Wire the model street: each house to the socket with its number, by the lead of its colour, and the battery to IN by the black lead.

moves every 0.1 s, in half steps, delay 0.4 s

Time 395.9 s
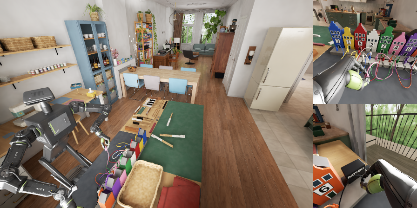C531 R388754340559579518529500404001t514536624i516559625m507545562r490543556l478542550e287679359 L379743464507579439401500489001t516463623i516440626m507455562r490457556l478458550e358698567

R498506501
R497510502
R497514505t503516495i503485495l500499501
R495518504t502519493i503482493
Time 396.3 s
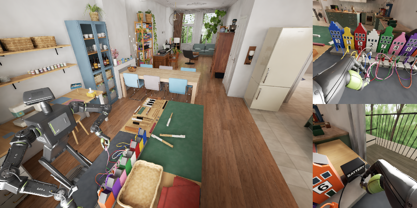C531 R388756340559579518528500404001t514536624i516559625m507545562r490543556l478542550e287680359 L379743464507579439401500489001t516463623i516440626m507455562r490457556l478458550e358698567

R495520504t501521492i503480492e508510504
R495518504t501523490i504477490e508506504 L500498500
R497518505t501525489i505474489e508508504
Rt501526489i505473488e508506504
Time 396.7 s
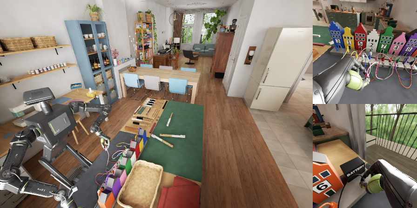C531 R388757340559579518528500404001t516536624i516559625m507545562r490543556l478542550e287681360 L379743465507579439401500489001t516463623i516440626m507455562r490457556l478458550e358698567

Lt500488496
R498508504t500525489
R498502504
R498500504
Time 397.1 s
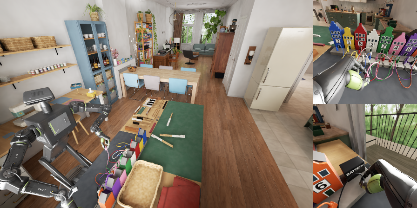C531 R388758340560578517528499404000t517537624i516559625m507545562r490543556l478541551e287682360 L379743465507579439401500489001t516463623i516440626m507455562r490457556l478458550e358698567

hold
R498502504
hold
Rt500526488i505471486
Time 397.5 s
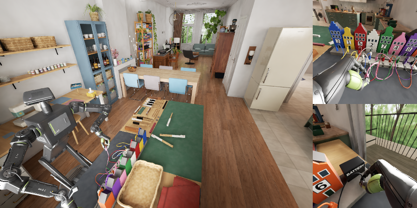C531 R388758340559579517528500404000t517538624i517559626m507545562r490543556l478541551e288681360 L380743464507579439401500489001t515463623i516440626m507455562r490457556l478458550e358698567

R497500505
R494498505
R494504505
R495508504
R494512505
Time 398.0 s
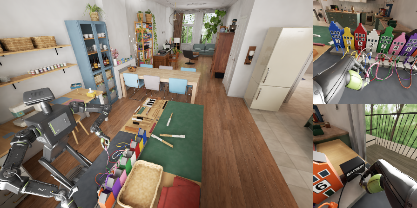C531 R388758340559579517528500404000t517538624i516559626m507545562r490543556l478541551e287681360 L379743464507579439401500489001t515463623i516440626m507455562r490457556l478458550e358698567

R494516505
hold
hold
R498510504
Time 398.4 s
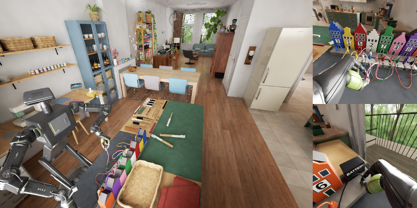C531 R388758340559579517528500404000t516538624i516559626m507545562r490543556l478541551e287681360 L379743464507579439401500489001t515463623i516440626m507455562r490457556l478458550e358698567

R498504504
R498504504
R498504504
hold
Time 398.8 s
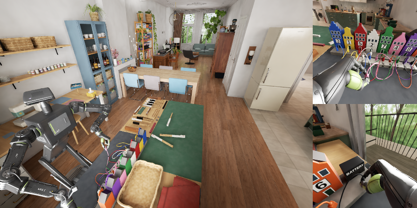C531 R388758340560578517528500404000t516538624i516559626m507545562r490543556l478541551e287682359 L379743465507579439401500489001t515463623i516440626m507455562r490457556l478458550e358698567

hold
Rt500514495i503484494
R499504506t501500500i500499500
Rt500498500i500502500
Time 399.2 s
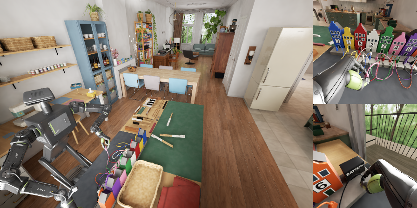C531 R388758340559579517528500404000t516538624i516559626m507545562r490543556l478541551e287681359 L380743464507579439401500489001t515463623i516440626m507455562r490457556l478458550e358698567

Rt500496500i499504500
Rt499494500i499505500m500500502r500499502l500500501
Ri499504499m500497504r500497503l501498503
Ri500501499m500500505r500498506l501498505 Lt502488496
Ri500499500m500498505r500499504l500499503
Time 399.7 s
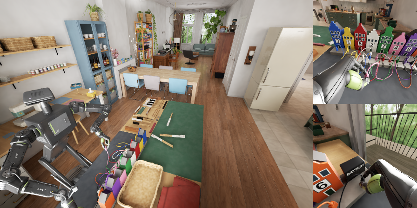C531 R388758341559579518528500404002t516536624i516561626m507545562r490543556l478541551e287681360 L379743464507579439401500489001t515463623i516440626m507455562r490457556l478458550e358698567

Rm499500507l500500502
Rr500500502l500500502
hold
Rm500501502r500500502l501500502
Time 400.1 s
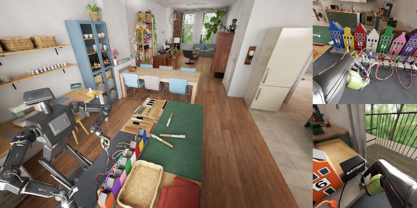C531 R388759341559579518529500404009t515530624i515565625m507543566r490540560l478540554e287682360 L380743464507579439401500489001t515463623i516440626m507455562r490457556l478458550e358698567

R498494501r500500502l501500502
R500486500r500500502
R503480500r500500502l500500501
R503476500
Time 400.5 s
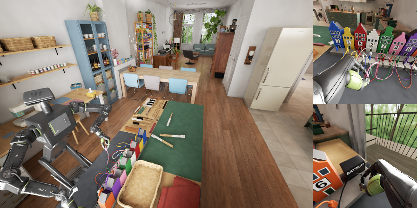C531 R388759341559579518528500404009t515530624i515565626m506543573r490540563l478539557e287682360 L380743464507579439401500489001t515463623i516440626m507455562r490457556l478458550e358698567

R503478500
hold
hold
hold
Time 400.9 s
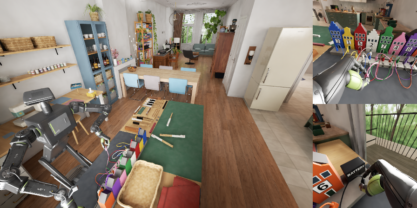C531 R388756341559579518528500404009t515530624i515564626m506544574r490540566l478539559e287680359 L379743464507579439401500489001t515463623i516440626m507455562r490457556l478458550e358698567

R498496504t500504500i501494500
R497494505
Rt500504500i501494500
Rt500504500i501494500
R498498501i500494500
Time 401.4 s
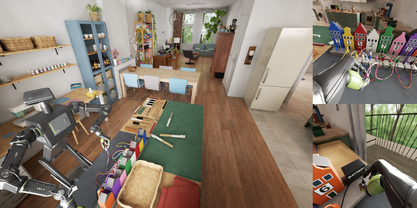C531 R389754340559579518528500404009t515530624i515564626m506544574r490540566l478539559e287679359 L379743464507579439401500489001t515463623i516440626m507455562r490457556l478458550e358698567

R498502501t499504500i500494499
R497504500t499504500i500495499
R496504498t500501500e505496503
Rt500506498i501492498m500500498r500500498l501500499
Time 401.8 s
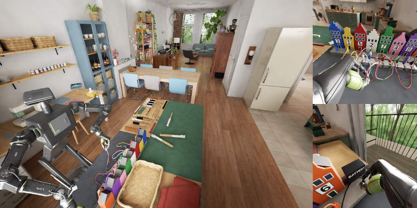C531 R389754341559579518529500404001t515535624i516557626m506544574r490540566l478539559e286679359 L379743464507579439401500489001t515463623i516440626m507455562r490457556l478458550e358698567

Rt500508497i502490496m500500497r500500497l501500497
Ri502490497m500500497r500500497
R496502501m500500497r500500497l500500497
Rm500500497r500500497
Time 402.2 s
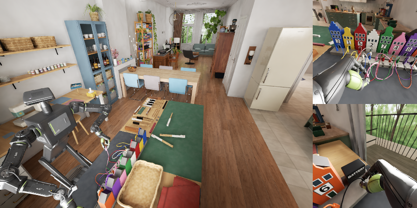C531 R388754340559579518529500404000t515536625i516553626m506544574r490540566l478539559e287679359 L379743464507579439401500489001t515463623i516440626m507455562r490457556l478458550e358698567

Rm500500497r500500497l500501498
hold
Rm500500497r500501498l500501498
R498502501t500511497i501490496
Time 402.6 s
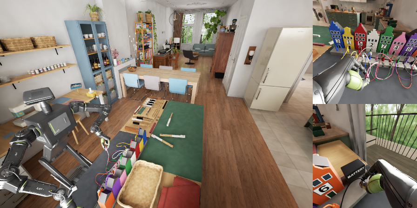C531 R388754340559579518529500404000t516536624i517552626m506544570r490540562l479539556e287679359 L379743464507579439401500489001t515463623i516440626m507455562r490457556l478458550e358698567

R499506498t501517494i502483493
R499510496t501521492i503479491m500501498r500501498l500501499
R498516497t501521492
R494522499m500501498l500501499
R491528502t501522492i503479490r499501499l500500499
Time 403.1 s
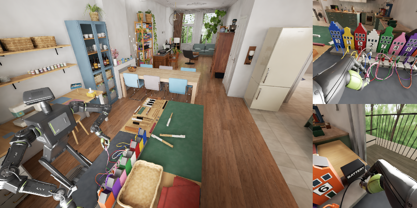C531 R388754340559579518529500404000t516536624i517551626m506544566r490541559l478541553e287679359 L379743464507579439401500489001t515463623i516440626m507455562r490457556l478458550e358698567

R491534502
R491538502
R490540500
hold
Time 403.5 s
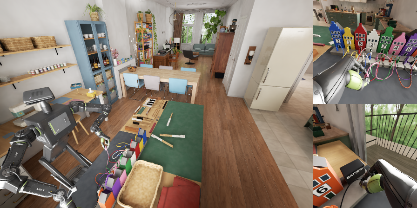C531 R388755339560578518529500404000t517537624i518549625m506545564r490542557l478542552e287680360 L379743465507579439401500489001t515463623i516440626m507455562r490457556l478458550e358698567

R490534503
R491522502
R496508501
R496498501
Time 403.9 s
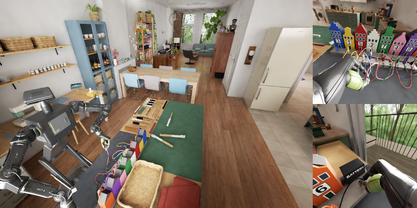C531 R389756339561577518528499404000t520538624i517547624m506545563r489542557l478542551e287681360 L379743465507579439401500489001t515463623i516440626m507455562r490457556l478458550e358698567

R496490501
R494490499
hold
hold
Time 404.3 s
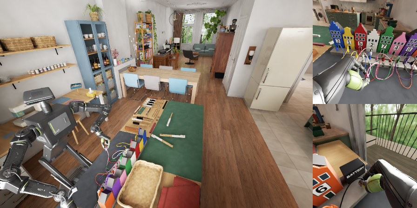C531 R389756339559578518529500404000t520538624i517547624m506545563r489542557l478542551e287681360 L380743465507579439401500489001t515463623i516440626m507455562r490457556l478458550e358698567

Rr500501499
Ri504482491
Rt498514495i502489495m500499502r500499502l501500501
Rt497501498i500504499m500500506r501497504l501497503
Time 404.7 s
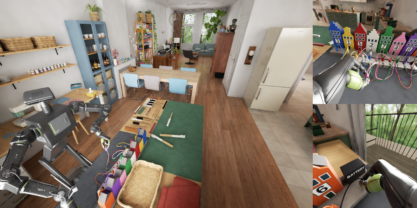C531 R389756339559579518529500404000t519538624i517548625m506545563r489542557l478542551e287680360 L380743464507579439401500489001t515463623i516440626m507455562r490457556l478458550e358698567

Rt496492500i498515501m500498509r500498507l501498507
Rt496491500i498516501m500499508r500499504
Rt496491500m500499504r500500503l500500504
Rt498495500m500500502r500500502
R501498502t500499500i500501500r500500502l500500501
Rt501501500r500500502
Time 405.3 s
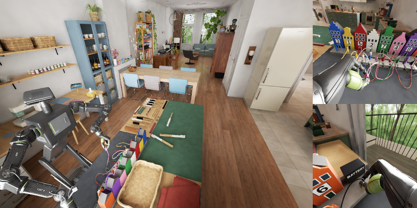C531 R389755339559579518529500404002t517534624i516557625m506544571r490540562l479539556e287680359 L379743464507579439401500489001t515463623i516440626m507455562r490457556l478458550e358698567

Rt501502500r500500502
R495494504
R490486503
R483476498
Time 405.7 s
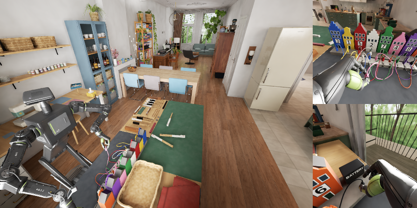C531 R388755339559579518528500404011t514528624i515565625m506543574r490540564l478539559e287680359 L379743464507579439401500489001t515463623i516440626m507455562r490457556l478458550e358698567

R469462494e469470486 L498492501
R457452494 L498486501
R446444499500494500500 L499480493500496500500
R440446514500488500500 L499476480500494500500
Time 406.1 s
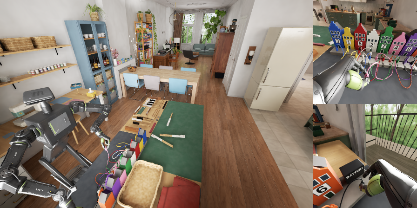C531 R387754339559579518529500404009t515529624i515565625m506543574r490540566l478539559e286679359 L379743464507579439401500489001t515463623i516440626m507455562r490457556l478458550e358698567

R440460537500478500500 L498478458500490500500e522496441
R445474559500470500500 L500480442500484500500
R452486581500462500500 L502484425500480500500
R455494594498456501500 L503488416500480500500
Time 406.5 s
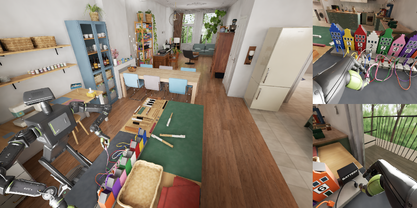C531 R378743338559579519531500405009t515529624i515565625m506543574r490540566l478539559e275673355 L380740463508579439401500487001t515463623i516440626m507455562r490457556l478458550e359697566

R461498592501458502500 L501490420500480500500e506508391
R466498580501464502500e467506500 L499490434500482500500e500502406
R476498560500474500500e477510500 L500492454500488500500e496502434
R484498538500484500500 L499496473500492500500e495502455
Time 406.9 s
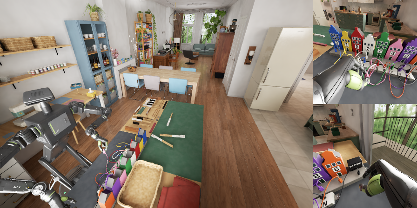C531 R366739352553579532553500415009t515529624i515564625m506543574r490540566l478539559e259670352 L380736449515579440403500475001t515463623i516440626m507455562r490457556l478458550e363699549

R493496521500492500500 L499496488
hold
hold
hold
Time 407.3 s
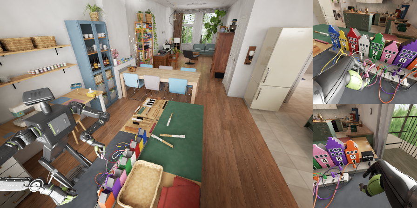C531 R359739367544579543571500429009t515529624i515564625m506543574r490540566l478539559e251672352 L381735436521579443406500465001t515463623i516440626m507455562r490457556l478458550e364700530

hold
B500499500
B500492500
B500480501
L498498497 B500469502
B500467502
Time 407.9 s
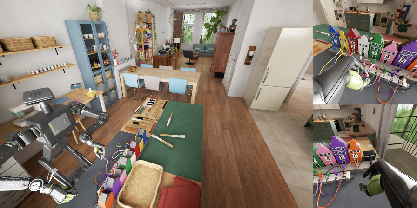C531 R359738369543579544572500431009t515529624i515564625m506543574r490540566l478539559e251671352 L381735434522579443407500464001t515463623i516440626m507455562r490457556l478458550e364700527

B500474501
hold
hold
hold
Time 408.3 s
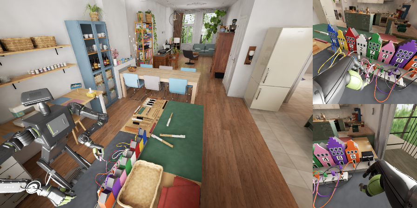C531 R357738363542579544572500431009t515529624i515564625m506543574r490540566l478539559e249671345 L379735429522579443407500464001t515463623i516440626m507455562r490457556l478458550e361700520

hold
hold
hold
hold
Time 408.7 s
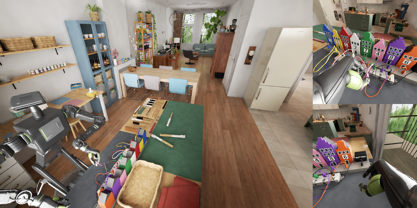C531 R354739354543579545572500431009t515529624i515565625m506543574r490540566l478539559e247671339 L376735420522579443407500463001t515463623i516440626m507455562r490457556l478458550e359700515

hold
hold
hold
hold
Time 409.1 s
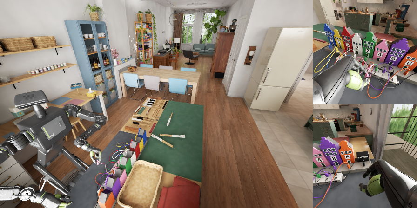C531 R355739356542579544572500431009t515529624i515565625m506543574r490540566l478539559e247671339 L377735422522579443407500463001t515463623i516440626m507455562r490457556l478458550e359700514

hold
R497502500 L511500494
R498506501 L527502489
R501510504 L549504482
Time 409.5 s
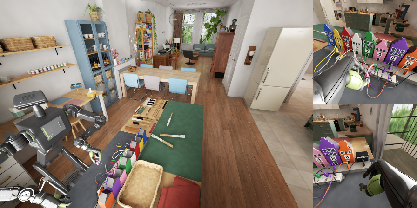C531 R355738356542579544572500431009t515529624i515564625m506543574r490540566l478539559e247671339 L377735422522579443407500463001t515463623i516440626m507455562r490457556l478458550e359700514

R503514508 L569506474e501490482
R501516507 L587508465t503487495i502514495e499488470
R501512504 L598506456497498500500t503484494i503517494e496486457
L592508455t503481493i503519493e493488449
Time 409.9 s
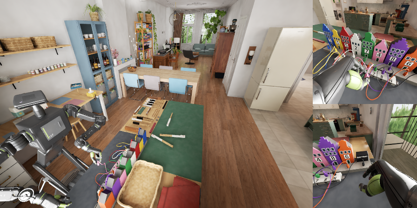C531 R355739356542579544572500431009t515529624i515564625m506543574r490540566l478539559e247672339 L380735420522579443407500463001t515463623i516440626m507455562r490457556l478458550e359700514

R498500501 L577514459499500498500t503479492i504522491e488494446
L556526471t503476490i505525489e484504454
L538536483t503474488i505527487e483512462
L518544494e485518474
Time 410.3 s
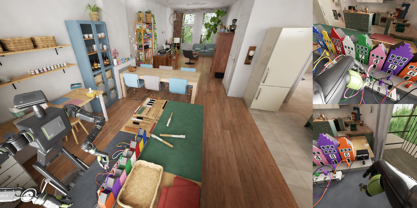C531 R355743357542579545572500431009t515529624i515564625m506543574r490540566l478539559e249673339 L398738413522579443407499463000t516463623i516440626m507455562r490457556l478458550e359698508

L504544499e486520483
L500534503t502477491i504525489e490516487
L500522503t501485495i502518493
Lt501489496i502514495
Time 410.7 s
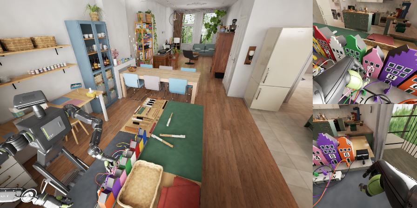C531 R355743356542579545572500431009t515529624i515564625m506543574r490540566l478539559e249673339 L411744406522579443407500463000t516462623i516441625m507455562r490457556l478458550e356698498

Lt501489497i502513496
Lt501489497
hold
L497498502
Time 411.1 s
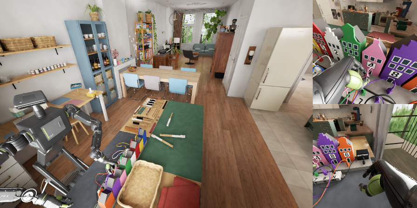C531 R355743356542579545572500431009t515529624i515564625m506543574r490540566l478539559e249673339 L412752406523579443407500463000t515463624i516441625m507455562r490457556l478458550e354701496

Lt501490497i502511497
Lt501491497i502510497
hold
L500498503m500501501r500500501l501500501
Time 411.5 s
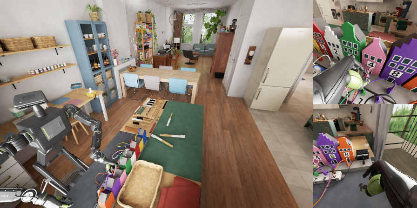C531 R355743356542579545572500431009t515529624i515565625m506543574r490540566l478539559e249673339 L412752406523579443407500463001t515464624i516441626m507455562r490457556l478458550e354702496

L500508503499500498500t501487496i502514495
L498516501499500496500
L498514501499500496500i502514495r500500499
L498508501m500499500
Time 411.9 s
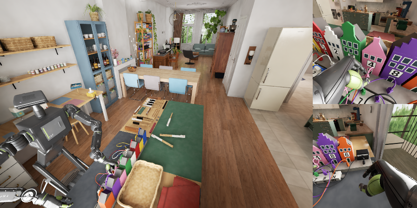C531 R355743356542579545572500431009t515529624i515564625m506543574r490540566l478539559e249673339 L412752406523579443407500463001t515464624i516441626m507455562r490457556l478458550e354702496

L498508504
L497508505
L497512505t501485495i502515494
L497516505t502482494i503518493
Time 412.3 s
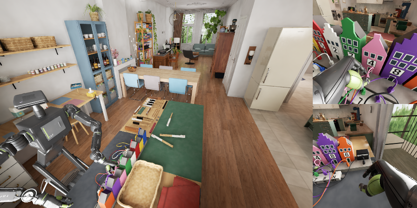C531 R355743356542579545572500431009t515529624i515564625m506543574r490540566l478539559e249673339 L412755405524578443407502463001t515464624i516441626m507456563r490457556l479458551e353703496

L497520505t502480492i503520492
L497524505t502477491i503523490
L498522504t502475489i504525488
L498522504t502473488i504528487
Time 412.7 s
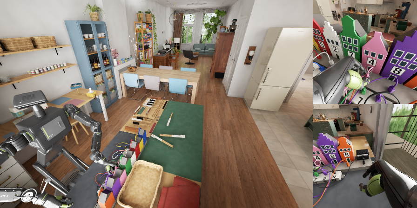C531 R355743356542579545572500431009t515529624i515564625m506543574r490540566l478539559e249673339 L412756406525578442407502463001t515464624i516441626m507455563r490457555l479458551e352704495

hold
L497520505
R500498503 L498512504
L498506504
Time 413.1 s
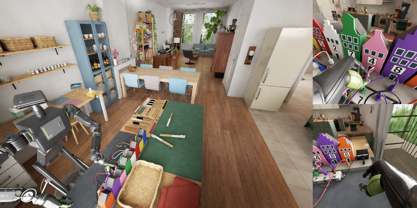C531 R355743356542579544572500431009t515529624i515565625m506543574r490540566l478539559e249673339 L412757406525578442407503463000t516463624i517442626m507455563r490457555l479458551e352705495

L500504503
hold
hold
hold
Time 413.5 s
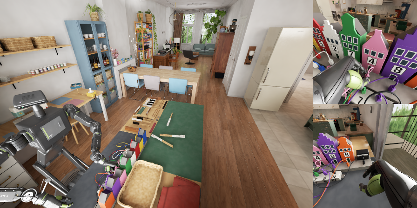C531 R355743357542579545572500431009t515529624i515564625m506543574r490540566l478539559e249673339 L412757406525578443407502463000t516463624i516442626m507455563r490457555l479458551e352705495

L497506505t502476490i505525489r499500501
Lt500488495i502513494m500500503r500501504l501502502
L497506505t499502499i500500499m500501506r500502508l501503507
Lt499507500i499495500m500501506r500502506l500502505
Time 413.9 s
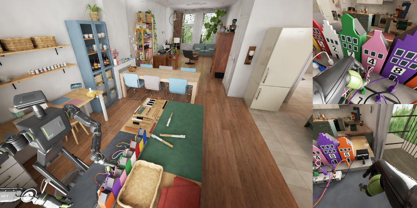C531 R355743357542579545572500431009t515529624i515564625m506543574r490540566l478539559e249673339 L412757405525578443407502463000t516463624i516442626m507455563r490457555l479458551e352705495

Lt499507500i499494500r500501505
L497502505t499507501m499500502r499500504l500500502
L497494502i500498500m499500502r499500505
L498486501m500500502r500500505l500500502
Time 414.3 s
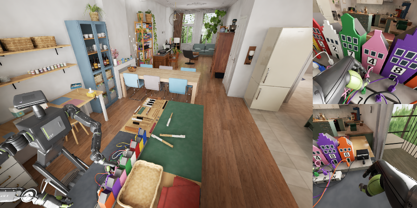C531 R355743356542579545572500431009t515529624i515564625m506543574r490540566l478539559e249673339 L412757405525578443407502463002t516465624i516440625m507456567r490459560l479461556e352705495

L500478500i500501500m500500502r500500505l500500502
L501474502i500501500m500500502e507484499
L501480502t501500500m500500502r500499502l501500500
Lt501498500r500500499
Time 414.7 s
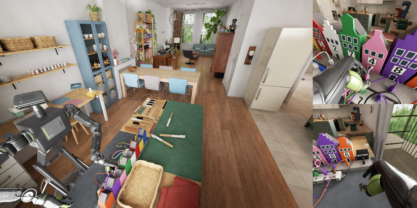C531 R355743356542579545572500431009t515529624i515564625m506543574r490540566l478539559e249673339 L412756405524578443407502463011t515471624i515435625m506456571r490460565l479461559e352705495

Lm500500501r500500498
Lt500498500r500500498
Lr500500498
hold
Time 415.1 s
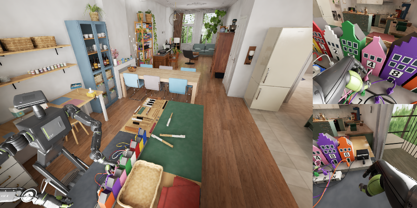C531 R355743356542579545572500431009t515529624i515564625m506543574r490540566l478539559e249673339 L412753405525578443407502463012t515473625i515436625m506456573r490460569l479461560e353702496

L498496504t500494500i500504500
L497496505
L497494505t500494500i500504500
L497496505t500495500i501504500
L498498504t500495500i501504500
L500502503t500495500i501505500
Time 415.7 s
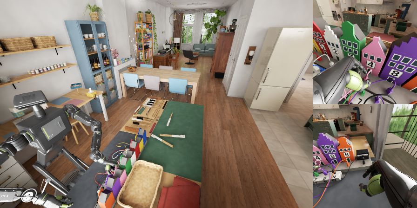C531 R355743356542579545572500431009t515529624i515565625m506543574r490540566l478539559e249673339 L412753405524578443407502463008t515469625i515437625m506456574r490460567l479461559e353702496

L500504503t500495499i500504500
L498506504t499494499i500505500
Li500504499r500500499
Lt500490497i501508497m500500497r500500497l500500498
